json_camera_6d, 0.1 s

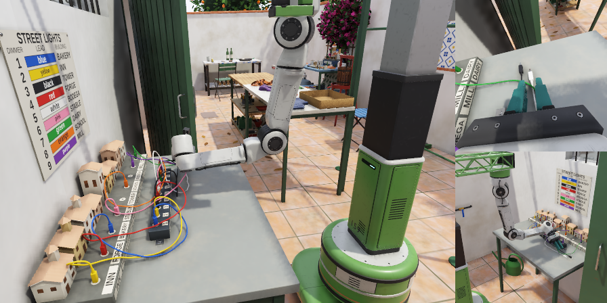R -194 30 1263, -12 23 97, 99 -5 13, 21. Base. Camera 562, -3 -92 -38
{"arm": {"position": [-0.194, 0.030, 1.263], "rotation": [-0.082, -0.971, 0.226, 0.990, -0.053, 0.131], "gripper": 0.021}, "base": [0.000, 0.000, 0.000]}

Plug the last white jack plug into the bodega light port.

{"arm": {"position": [-0.197, 0.039, 1.266], "rotation": [-0.109, -0.971, 0.213, 0.988, -0.082, 0.133], "gripper": 0.021}, "base": [0.000, 0.000, 0.000]}
